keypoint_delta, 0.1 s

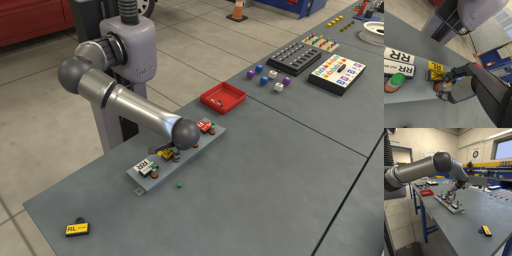R -21 622 557, 0 100 -1, -14 1 99, 24, tips 13 21 105, 20 58 106, 6 57 105, -8 34 55. Base. Camera 1524, 3 68 74, 100 -4 0

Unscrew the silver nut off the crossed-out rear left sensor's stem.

R500499500472500501527500501t500500500i500500500m500500500r500500500 B500500500
